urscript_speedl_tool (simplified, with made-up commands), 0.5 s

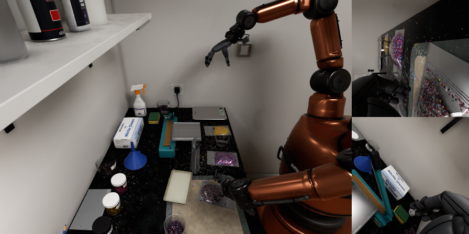R 189 303 932, 0 100 0, -100 0 5, 81, tips 13 -10 103, 18 89 104, 3 90 105, -11 90 102. L 139 686 519, -49 85 21, -33 4 -94, 81, tips 13 10 103, 18 -89 104, 3 -89 105, -11 -90 102. Camera 717, -2 54 84, 100 3 0

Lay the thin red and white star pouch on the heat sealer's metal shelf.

right: speedl(in_tool([0.000, 0.000, 0.000, 0.00, 0.00, 0.00]), a=5)
right: rq_move(0)
right: set_thumb([0.000, 0.000, 0.000])
right: set_index([0.000, 0.000, 0.000])
right: set_middle([0.000, 0.000, 0.000])
right: set_ring([0.000, 0.000, 0.000])
left: speedl(in_tool([0.020, -0.001, 0.032, 0.01, 0.00, 0.00]), a=5)
left: rq_move(0)
left: set_thumb([0.000, 0.000, 0.000])
left: set_index([0.000, 0.000, 0.000])
left: set_middle([0.000, 0.000, 0.000])
left: set_ring([0.000, 0.000, 0.000])
